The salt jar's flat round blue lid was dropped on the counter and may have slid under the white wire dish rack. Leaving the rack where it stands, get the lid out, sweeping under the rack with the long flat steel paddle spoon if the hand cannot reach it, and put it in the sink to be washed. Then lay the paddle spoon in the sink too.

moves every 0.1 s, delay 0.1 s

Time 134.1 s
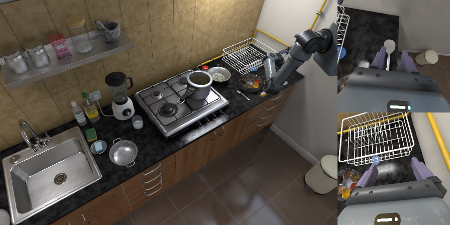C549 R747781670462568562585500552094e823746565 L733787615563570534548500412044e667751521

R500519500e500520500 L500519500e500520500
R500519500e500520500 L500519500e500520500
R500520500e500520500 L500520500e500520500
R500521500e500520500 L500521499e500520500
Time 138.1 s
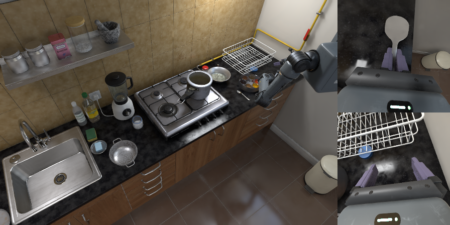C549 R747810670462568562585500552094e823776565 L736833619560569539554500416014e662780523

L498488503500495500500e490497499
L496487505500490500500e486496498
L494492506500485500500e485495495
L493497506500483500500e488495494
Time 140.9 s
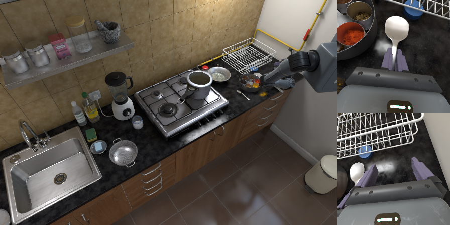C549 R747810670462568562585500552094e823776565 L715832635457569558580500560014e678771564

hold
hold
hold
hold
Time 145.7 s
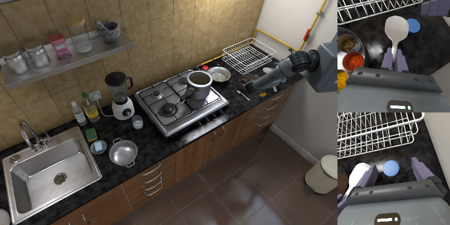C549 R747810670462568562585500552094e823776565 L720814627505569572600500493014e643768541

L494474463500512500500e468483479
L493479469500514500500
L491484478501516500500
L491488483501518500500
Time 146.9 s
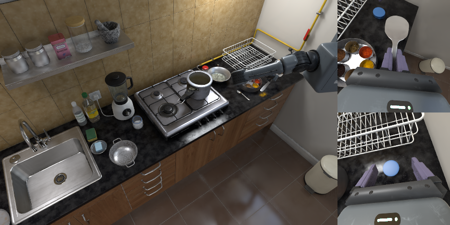C549 R747810670462568562585500552094e823777565 L708796599555568549567500426014e608728526

L489491483500518499500
R499501499 L489492484500518499500
R492505497500497500500 L490492485501516500500
R484509494500495500500 L491493487501514500500
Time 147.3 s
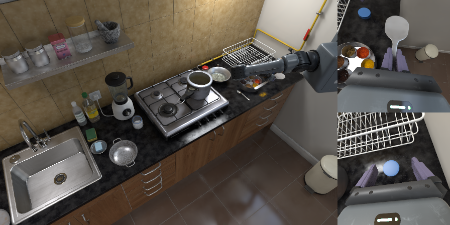C549 R746811670461568562584500554094e823777565 L704793592566567534545500411014e604717523

R483510494500495500500e500498505 L493495490500511499500
R488508495500496500500e505496508 L495497494500507499500
R495504498e505497506 L499498498500503500500
hold
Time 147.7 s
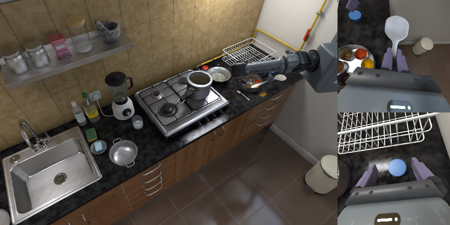C549 R741814668457568559581500558094e823775568 L702791589570567526534500406014e604714522

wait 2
L500500500
hold
R499501500
R498508504
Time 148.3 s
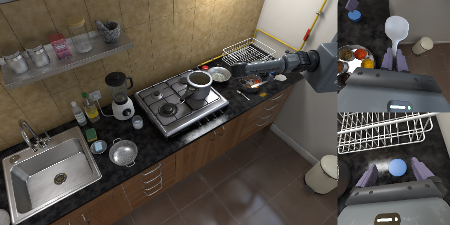C549 R741814668457568559581500558094e823775568 L702791588570567526535500406014e604714522

R497517508
R497524511
R497528511
R498527507
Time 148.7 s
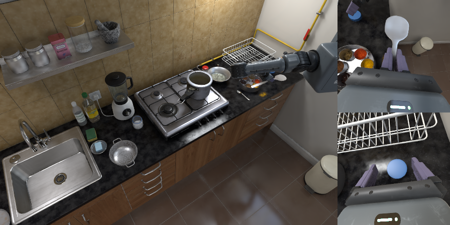C549 R739822671457568559581500558094e820774571 L702791588570567526535500406014e604714522

R499523503e499496508
R500518500e501496506
R501513501
R500506500
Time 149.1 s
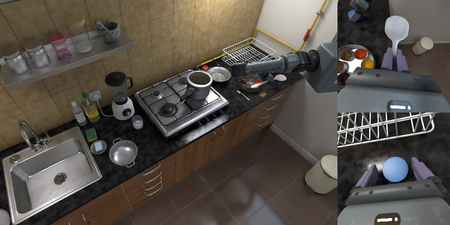C549 R739832673457568559581500558094e819773573 L702791589570567526535500406014e604714522

hold
R500500500
hold
hold
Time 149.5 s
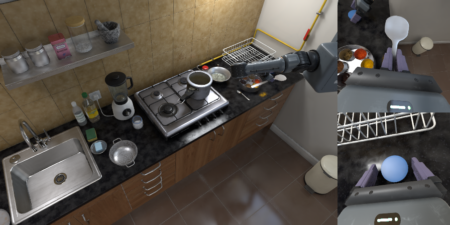C549 R739833673457568559581500558094e819773573 L702791588570567526535500406014e604714522

hold
hold
R499500500
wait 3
R500500500500500500460
R500500500500500500460
R500500500500500500460
hold
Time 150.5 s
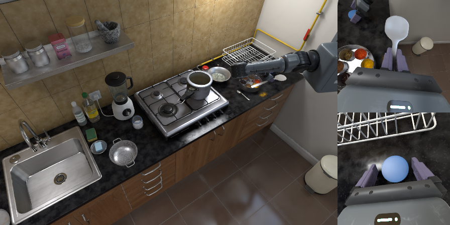C549 R738833673457568559581500558094e819773573 L702791588570567526535500406014e604714522

hold
R500500500500500500460
R500500500500500500460
R500500501500500500490
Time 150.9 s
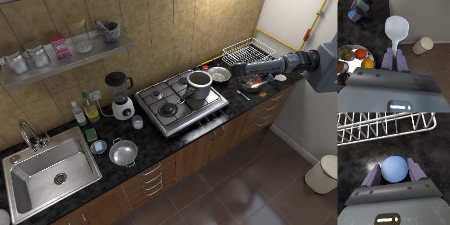C549 R738833673457568559581500558073e819773573 L702791588570567526535500406014e604714522

R500493500500500500490
R500480500500500500490
R502467499
R503455497e511499498
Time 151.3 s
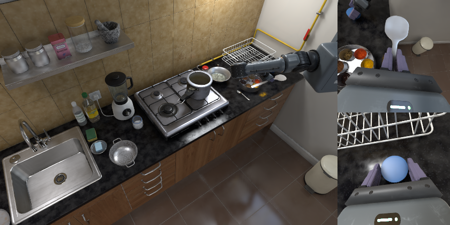C549 R739824672457568559581500558073e822773573 L702791588570567526535500406014e604714522

R504449494e510500497
R506449491e510500496
R512460481500501500500e515503488
R522478467e524506475
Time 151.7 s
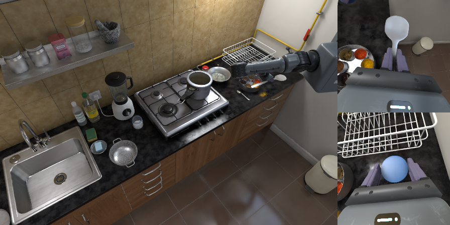C549 R742803668458568560582500558073e827773570 L702791589570567526535500406014e604714522

R528492457500502500500e532506465
R530497455e536502461
R530497456501502501500e537498461
R531497456501503501500e538494460
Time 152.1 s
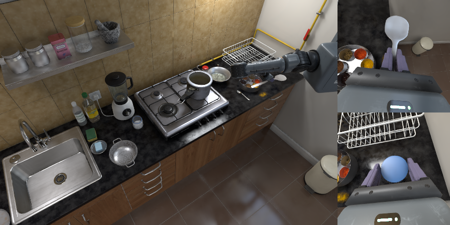C549 R755800649459567562583500555073e842774554 L702791589570567526535500406014e604714522

R529497457500503500500e536490462
R526497461500502500500e533486467
R520498470e527486473
R514499479500501500500
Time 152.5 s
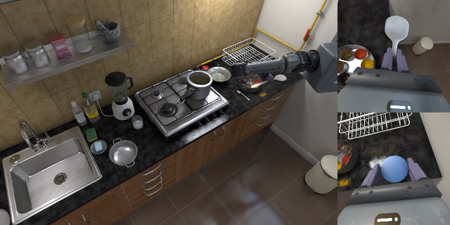C549 R767799632461567563585500553073e857769540 L702791588570567526535500406014e604714522

R507499489
R502500496
hold
hold
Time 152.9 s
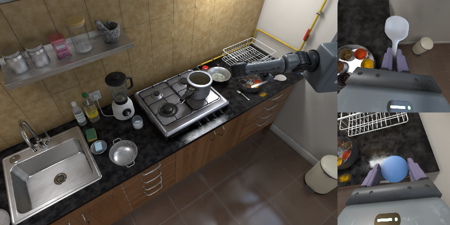C549 R769799629461567563585500552073e859767537 L702791588570567526535500406014e604714522

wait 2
B500502501
B498508505
B495516510
B492525515
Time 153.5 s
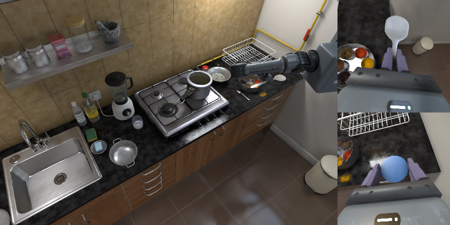C549 R764799628460567563585500553073e856767538 L698791587569567527536500407014e600714519

B490533519
R499500500 B487540524
B485547528
B483552531
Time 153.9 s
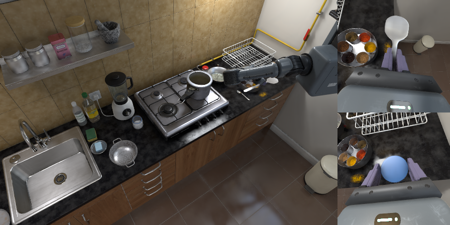C549 R740799621456567560581500559073e838767538 L677791575567567532543500409014e584714501

B481557534
B480560536
B479563538
B478565539
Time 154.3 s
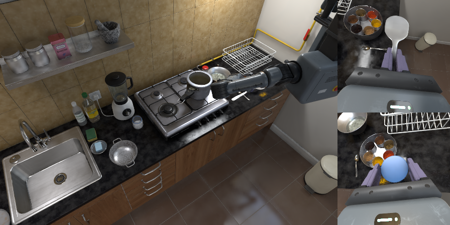C549 R703799608450567555574500568073e810767535 L645791555563567539552500415014e562714471

B478565540
B479564539
B479562537
B480560536
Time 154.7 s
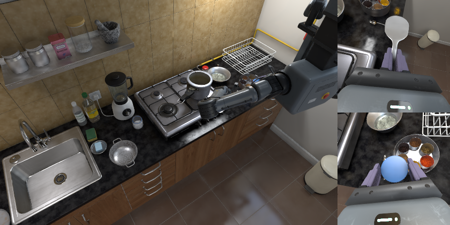C549 R665799588444567548565500576073e780767529 L614791529558567546562500422014e542714435

B481556534
B483551531
B486545527
B488538523
